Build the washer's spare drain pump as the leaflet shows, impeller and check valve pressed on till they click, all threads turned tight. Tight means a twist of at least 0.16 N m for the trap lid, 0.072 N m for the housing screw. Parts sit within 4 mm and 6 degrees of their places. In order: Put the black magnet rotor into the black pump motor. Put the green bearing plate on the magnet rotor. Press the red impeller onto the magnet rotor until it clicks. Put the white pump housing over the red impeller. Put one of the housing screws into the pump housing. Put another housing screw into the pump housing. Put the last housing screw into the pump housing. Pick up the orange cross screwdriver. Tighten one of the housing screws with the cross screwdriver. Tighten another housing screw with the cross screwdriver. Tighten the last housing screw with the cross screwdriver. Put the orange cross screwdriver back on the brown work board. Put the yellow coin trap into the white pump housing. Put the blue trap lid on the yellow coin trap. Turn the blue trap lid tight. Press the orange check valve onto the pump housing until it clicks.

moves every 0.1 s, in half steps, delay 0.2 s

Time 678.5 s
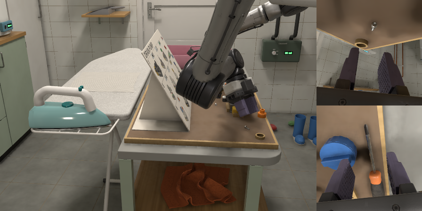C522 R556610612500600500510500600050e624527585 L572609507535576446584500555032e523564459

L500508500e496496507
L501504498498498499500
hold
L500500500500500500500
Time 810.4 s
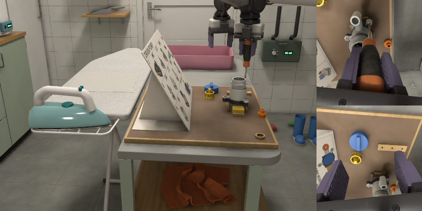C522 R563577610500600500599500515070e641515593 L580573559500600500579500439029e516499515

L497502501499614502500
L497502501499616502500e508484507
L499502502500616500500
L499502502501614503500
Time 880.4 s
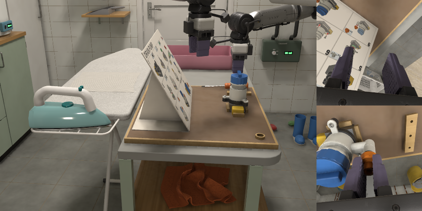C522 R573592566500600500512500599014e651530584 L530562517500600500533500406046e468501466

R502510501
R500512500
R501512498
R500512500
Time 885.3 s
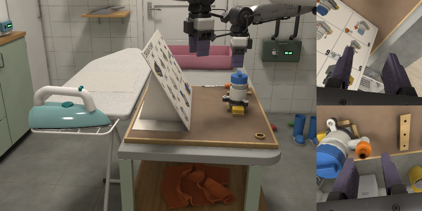C522 R573583571499600497512503599045e653524588 L530562517500600500533500406046e468501466

R495448523500500500540
R497466516
R499482510
hold
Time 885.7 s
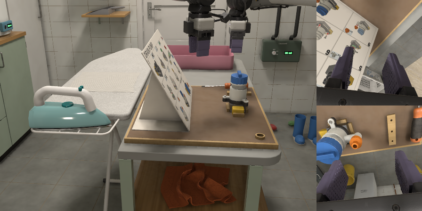C522 R572572576499600497511503599076e653520590 L530562517500600500533500406046e468501466

hold
hold
hold
hold
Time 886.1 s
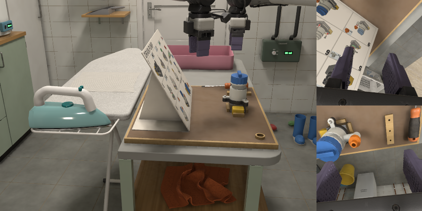C522 R572570577499600497511503599094e653519591 L530562517500600500533500406046e468501466

hold
hold
hold
hold
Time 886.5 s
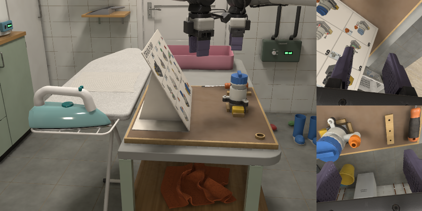C522 R572570577499600497511503599094e653519591 L530562517500600500533500406046e468501466

hold
hold
hold
hold
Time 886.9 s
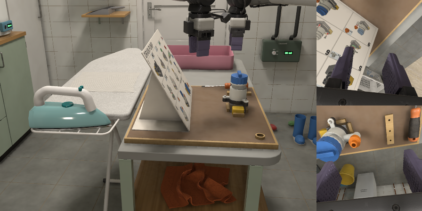C522 R572570577499600497511503599094e653519591 L530562517500600500533500406046e468501466

done
